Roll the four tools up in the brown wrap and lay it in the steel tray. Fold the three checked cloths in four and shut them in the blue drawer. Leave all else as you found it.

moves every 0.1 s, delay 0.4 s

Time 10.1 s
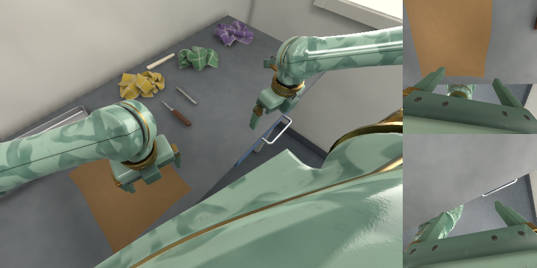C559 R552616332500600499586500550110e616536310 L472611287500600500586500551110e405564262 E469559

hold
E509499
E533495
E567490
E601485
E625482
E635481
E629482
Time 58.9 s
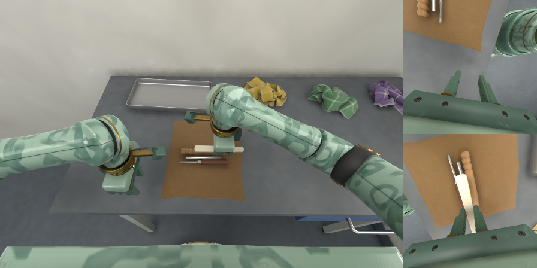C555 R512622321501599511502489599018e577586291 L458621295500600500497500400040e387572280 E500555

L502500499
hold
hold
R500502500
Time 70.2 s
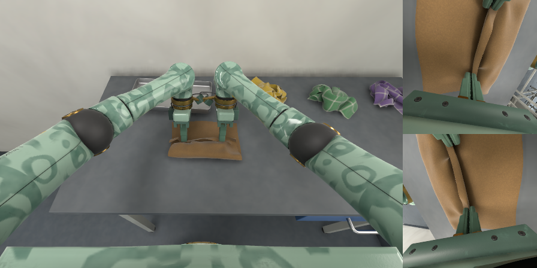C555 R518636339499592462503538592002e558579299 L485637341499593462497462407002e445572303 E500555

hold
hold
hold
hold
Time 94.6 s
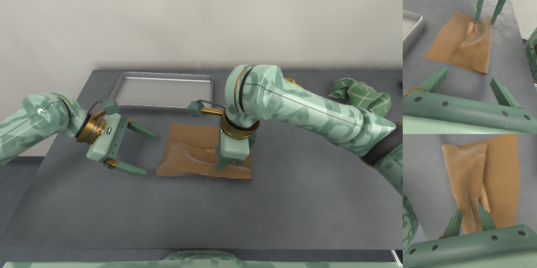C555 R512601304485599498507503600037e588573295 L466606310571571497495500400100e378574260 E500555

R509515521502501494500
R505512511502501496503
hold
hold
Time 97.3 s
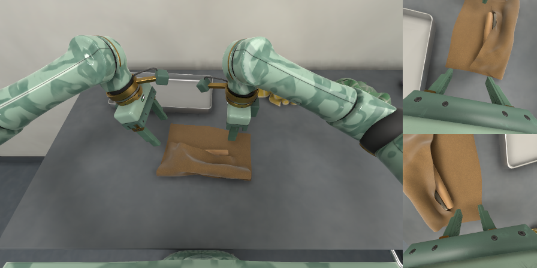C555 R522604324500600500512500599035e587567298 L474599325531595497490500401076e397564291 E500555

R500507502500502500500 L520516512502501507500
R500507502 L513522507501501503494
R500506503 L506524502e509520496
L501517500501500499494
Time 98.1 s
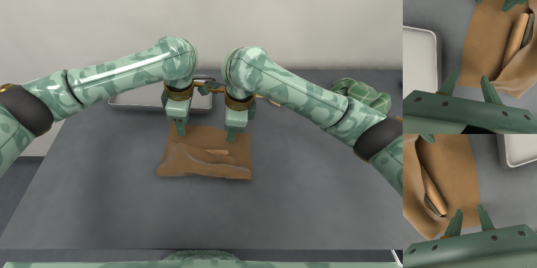C555 R522610327500600500515500599034e585571296 L487608334499600499486499401052e423560304 E500555

hold
R500501499
R500504499 L501503499
R500507499 L501507499
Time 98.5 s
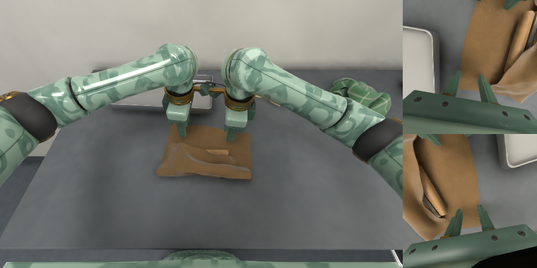C555 R522610327500600500515500599034e585572296 L488610334500600500486500401040e423562304 E500555

R500507499 L500507499
R500505499 L500504499
R500504499 L500503500
R500504500 L500504500
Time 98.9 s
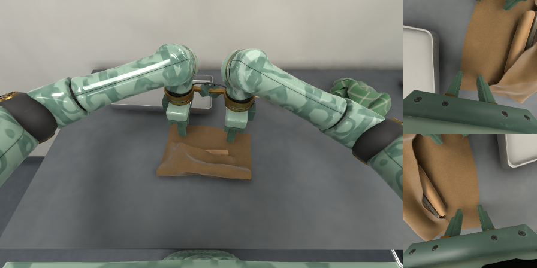C555 R522611327500600500515500599034e585572296 L488611334500600500486500401033e423562304 E500555

R500502500
hold
R500501500500501500497
R500500500500501500496
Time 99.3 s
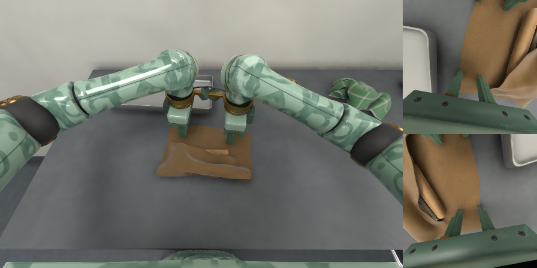C555 R522613327500600500515500599034e585574295 L488613334500600500486500401033e423564303 E500555

Re498504499
hold
R500501500500500500503
hold
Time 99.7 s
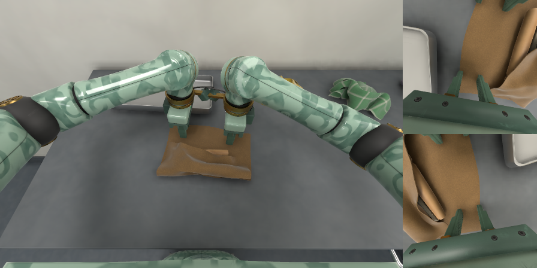C555 R522614327500600500515500599031e585574295 L488613335500600500486500401033e423564303 E500555

hold
hold
R500500499500500500494 L500503498500500500494
R500501498 L500503497
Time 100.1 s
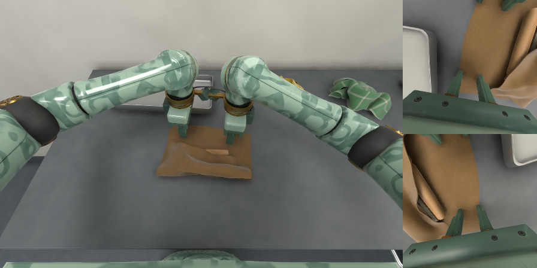C555 R522614327500600500516500599033e585575295 L488613334500600500486500401033e423564303 E500555

R499501497 L499503496499500500494
R499501496500500500494 L499503496
L499503496500500500495
R500501497499500500494 L499503496
R500501496 L499502496499500500494
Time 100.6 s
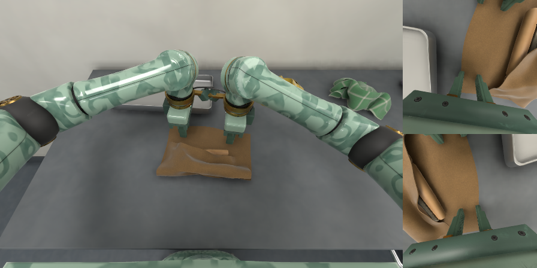C555 R522614327500600500516500599027e585575294 L488613334500600501486501401027e423564303 E500555

R500501496500500500494 L499502496
R500501496 L499502496499499500496
R500501496500500500497 L499502495
R500501496 L499502496500500500497
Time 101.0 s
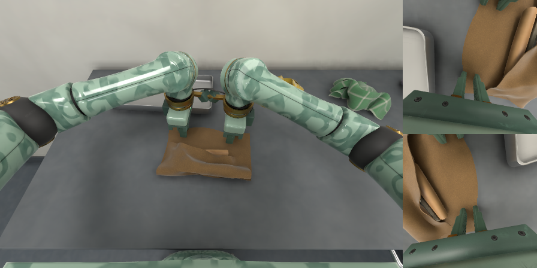C555 R521614326500600500516500599016e585575294 L488613333500600501486501401017e422564303 E500555

R500501498499499500497
hold
hold
hold
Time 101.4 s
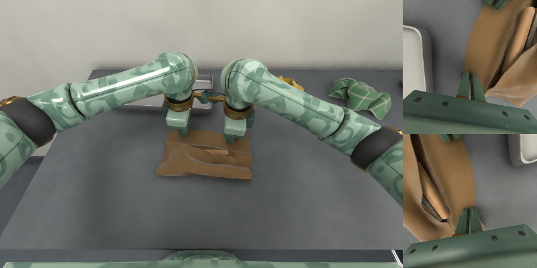C555 R521614324500600501516499599005e586575294 L487613332500600500487500401006e421564303 E500555

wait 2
R500501503500500500514 L500502502499500501514
R501501506500500500520 L500502505499500501520
R501501506 L500502506
R501501505500500500506 L500502505500500500506
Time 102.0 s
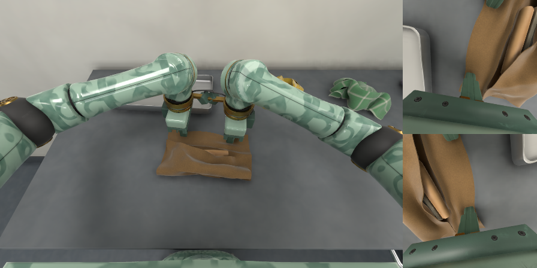C555 R521614324500600500515500599000e586575294 L487613331501600501486501401000e421564303 E500555

R500501504 L500502504
R501501504 L500502504
hold
hold
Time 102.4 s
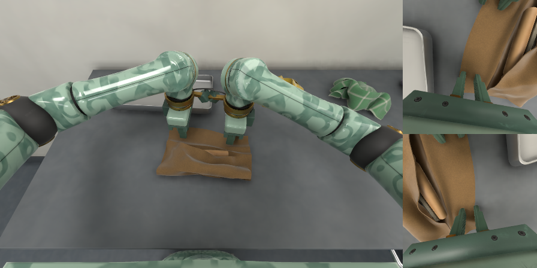C555 R521614326500600500515500599020e585575294 L488613333500600500486500401020e422564303 E500555

R500497500 L500498500
R500493500500500500518 L499494500500500500517
R500491498501500500500 L499492498501500500500
R499492496502500499500 L499492496502500500500
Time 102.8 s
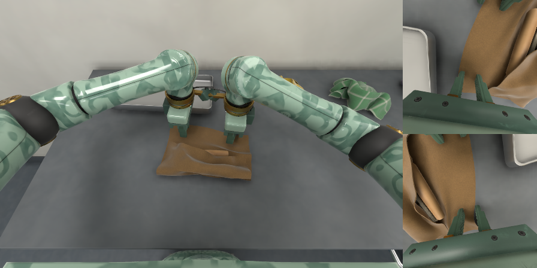C555 R522614327500600500515500599025e585575295 L488613334500600500486500401026e423564303 E500555

R499495496502500499500 L500495496
hold
hold
R501504495 L500504500
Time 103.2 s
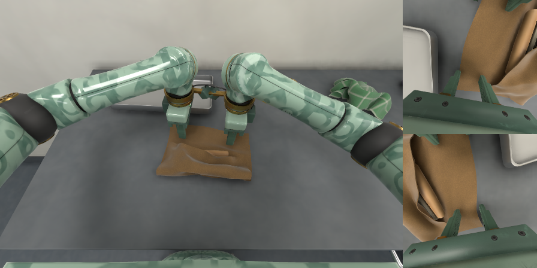C555 R522612326500600500515500599043e586573295 L488611334500600501486501401043e422562303 E500555

R501507491 L500507500
R500507492 L501507500
R500505497 L501505500
R500504499 L500504500
